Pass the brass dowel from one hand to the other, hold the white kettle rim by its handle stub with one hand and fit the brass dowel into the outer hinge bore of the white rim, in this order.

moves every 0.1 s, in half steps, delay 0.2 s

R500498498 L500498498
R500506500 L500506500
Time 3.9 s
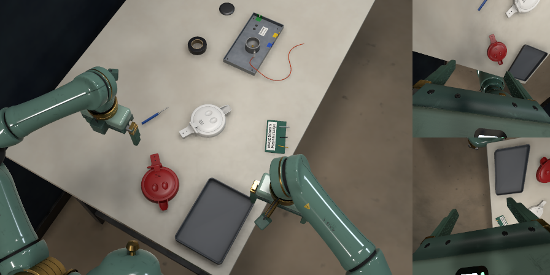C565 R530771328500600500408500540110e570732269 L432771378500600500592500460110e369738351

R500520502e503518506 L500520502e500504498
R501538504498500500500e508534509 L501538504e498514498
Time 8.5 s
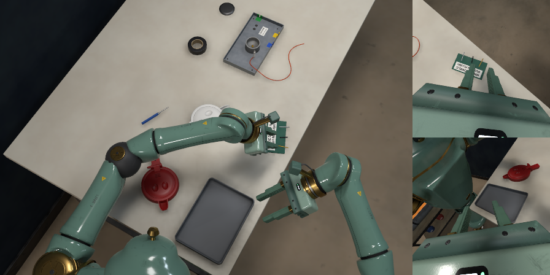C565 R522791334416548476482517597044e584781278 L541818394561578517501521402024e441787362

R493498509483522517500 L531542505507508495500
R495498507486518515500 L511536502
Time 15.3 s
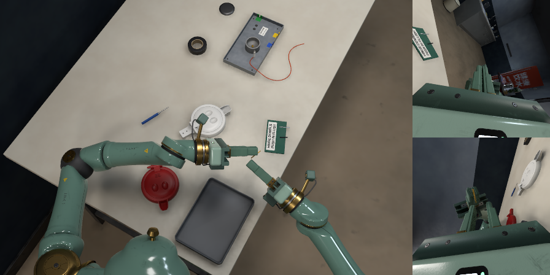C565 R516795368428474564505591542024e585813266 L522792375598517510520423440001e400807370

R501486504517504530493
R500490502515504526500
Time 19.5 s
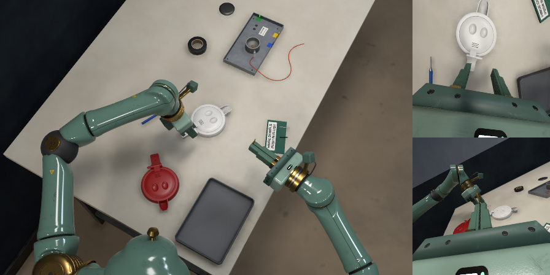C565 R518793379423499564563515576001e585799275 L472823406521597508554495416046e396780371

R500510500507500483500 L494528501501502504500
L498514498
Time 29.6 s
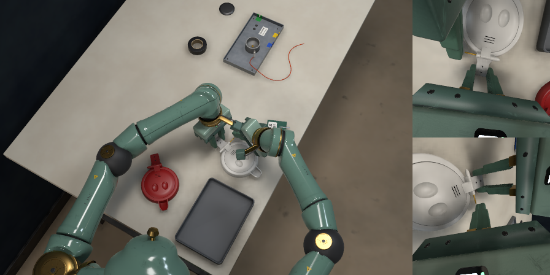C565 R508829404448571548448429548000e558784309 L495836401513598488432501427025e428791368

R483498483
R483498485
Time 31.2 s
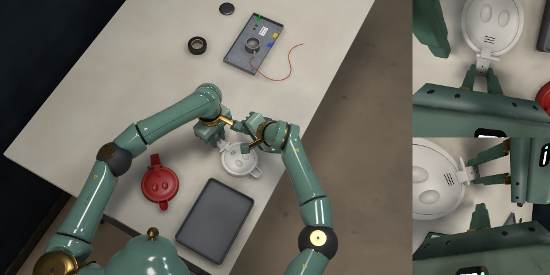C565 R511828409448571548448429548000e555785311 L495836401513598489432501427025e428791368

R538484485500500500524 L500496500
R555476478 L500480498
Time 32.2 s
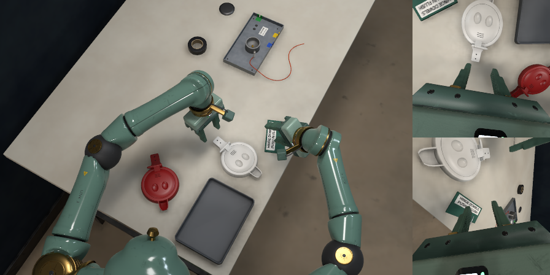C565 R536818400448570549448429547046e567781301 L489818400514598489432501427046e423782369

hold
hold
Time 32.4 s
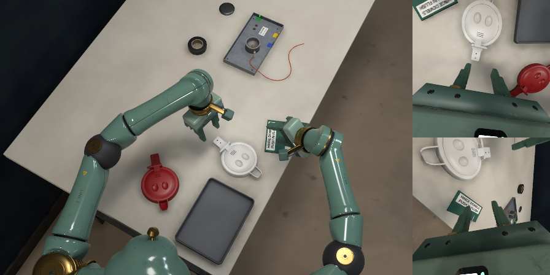C565 R536819400448571548448429547046e567781301 L489817400514598489432501427046e423781369

hold
hold
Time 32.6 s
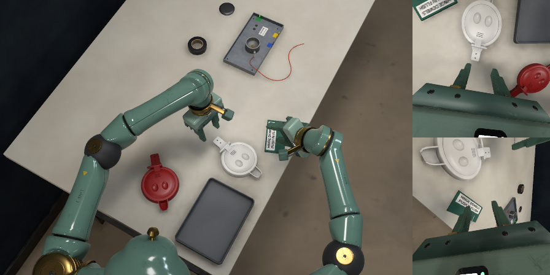C565 R536819400448571548448429548046e567781301 L489817400514598489432501427046e423781369

hold
hold
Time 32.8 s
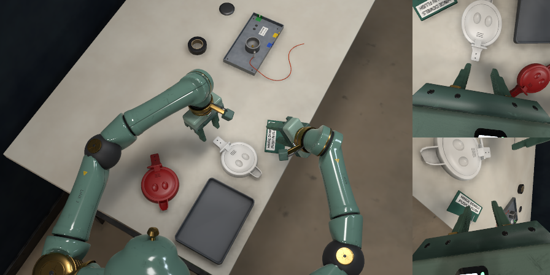C565 R536819400448571548448429548046e567781301 L489817400514598488432501427046e423781369

hold
hold
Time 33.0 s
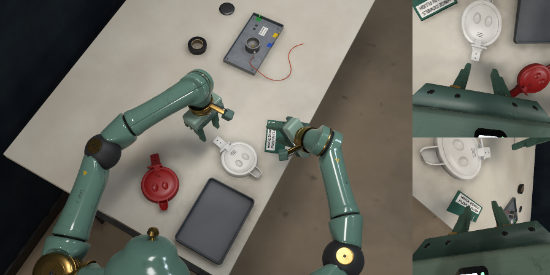C565 R536819400448571548448429548046e567781301 L489817400514598488432501427046e423781369

done
